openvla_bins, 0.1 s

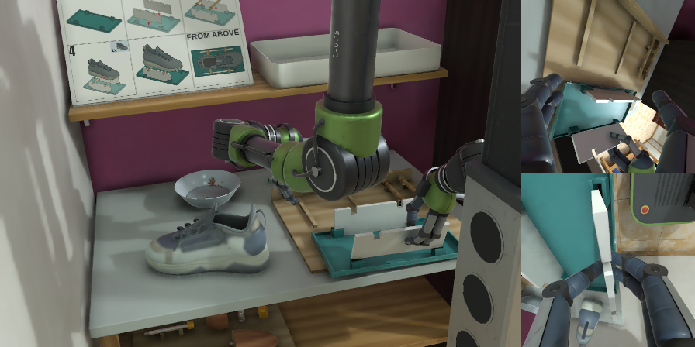R 314 128 1150, -29 81 51, 19 57 -80, 2, tips 0 -12 145, 12 7 147, -12 8 146. L 109 5 1265, 55 56 62, 67 -74 8, 116, tips 0 67 145, 12 -66 147, -12 -66 147. Base. Camera 1458, -5 -90 -42

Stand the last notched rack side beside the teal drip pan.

128 128 128 128 128 128 0 128 128 128 128 128 128 128 128 128 128 128 128 128 128 128 235 128 128 128 128 128 128 128 128 128 128 128 128
